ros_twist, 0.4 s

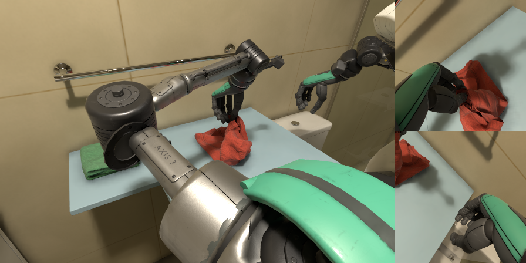R 437 -279 141, -1 -1 -100, 98 19 -1, 24, tips 15 27 124, 21 66 125, 4 66 126, -13 67 122, -28 69 110. L 502 -25 132, -12 -1 -99, -99 -1 12, 0, tips 17 -45 122, 22 -58 126, 3 -49 123, -13 -48 122, -27 -50 110. Base. Camera 7 336 467, 76 -37 -54, -44 -90 0

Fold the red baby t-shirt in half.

right_twist: {linear: {x: 0.000, y: 0.000, z: 0.000}, angular: {x: 0.00, y: 0.00, z: 0.00}}
right_gripper: {position: 0.024}
right_thumb: {thumb_x: 0.000, thumb_y: 0.000, thumb_z: 0.000}
right_index: {index_x: 0.000, index_y: 0.000, index_z: 0.000}
right_middle: {middle_x: 0.000, middle_y: 0.000, middle_z: 0.000}
right_ring: {ring_x: 0.000, ring_y: 0.000, ring_z: 0.000}
right_little: {little_x: 0.000, little_y: 0.000, little_z: 0.000}
left_twist: {linear: {x: 0.039, y: 0.003, z: -0.018}, angular: {x: 0.01, y: 0.06, z: 0.00}}
left_gripper: {position: 0.000}
left_thumb: {thumb_x: 0.000, thumb_y: 0.000, thumb_z: 0.000}
left_index: {index_x: 0.000, index_y: 0.000, index_z: 0.000}
left_middle: {middle_x: 0.000, middle_y: 0.000, middle_z: 0.000}
left_ring: {ring_x: 0.000, ring_y: 0.000, ring_z: 0.000}
left_little: {little_x: 0.000, little_y: 0.000, little_z: 0.000}
cmd_vel: {linear: {x: 0.000, y: 0.000}, angular: {z: 0.000}}
